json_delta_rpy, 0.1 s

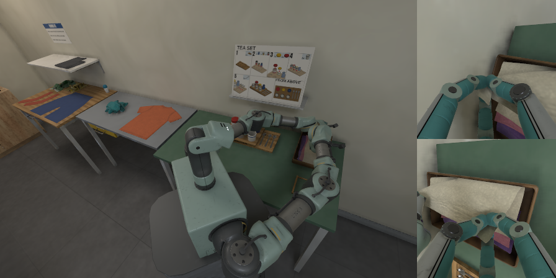R 689 154 105, 47 22 -86, -84 -19 -51, 0, tips 0 -5 148, 7 2 149, -7 6 149. L 835 282 103, 79 17 -59, -6 -94 -34, 0, tips 0 6 149, 5 -3 147, -8 -7 148. Base. Camera -16 -360 892, 16 74 -66, 94 -31 -13

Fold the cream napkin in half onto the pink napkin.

{"right": {"position": {"x": -2.3, "y": 2.7, "z": -3.5}, "rotation": {"roll": -0.9, "pitch": -0.3, "yaw": 0.7}, "grip": 0.06}, "left": {"position": {"x": -2.2, "y": 2.5, "z": -3.7}, "rotation": {"roll": 0.9, "pitch": 0.9, "yaw": -0.7}, "grip": 0.04}}
